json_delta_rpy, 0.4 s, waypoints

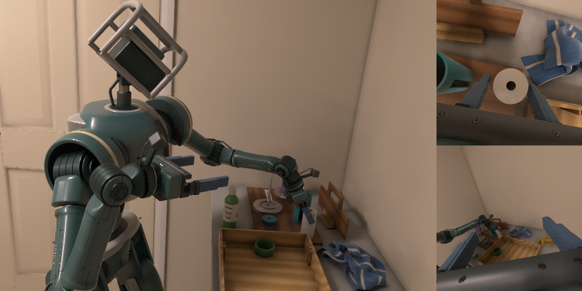R 336 -203 1269, 56 83 -7, 83 -56 -1, 110. L 526 427 899, 49 16 -86, 31 -95 0, 64. Base. Camera 602 -992 1619, -28 90 -33, 95 32 7

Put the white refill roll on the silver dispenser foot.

{"right": {"position": {"x": 0.1, "y": -0.2, "z": 0.0}}, "left": {"position": {"x": 12.1, "y": 4.6, "z": -17.7}, "rotation": {"roll": 0.1, "pitch": -0.2, "yaw": 0.0}}, "base": {"forward": -0.2, "left": 0.0, "turn_left": 0.0}}
